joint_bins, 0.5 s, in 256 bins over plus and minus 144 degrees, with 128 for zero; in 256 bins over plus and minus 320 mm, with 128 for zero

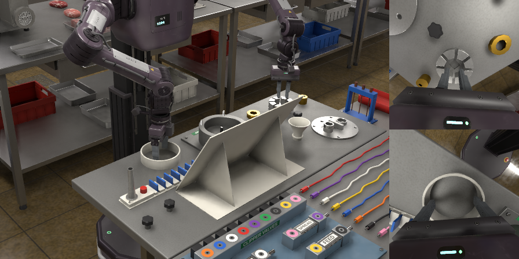R joints 84 49 -124 119 -56 -21 120, 324 -197 27, 0 0 -100, -57 82 0, 95. L joints 90 85 -119 109 -62 -9 -112, 346 422 66, 0 0 -100, -68 -74 0, 22. Torso joints 844. Base. Camera 1596 -1192 1013, -65 59 -49, 67 75 1

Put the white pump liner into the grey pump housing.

131 128 129 130 125 130 131 255 128 128 128 128 128 128 128 51 128 128 128 128
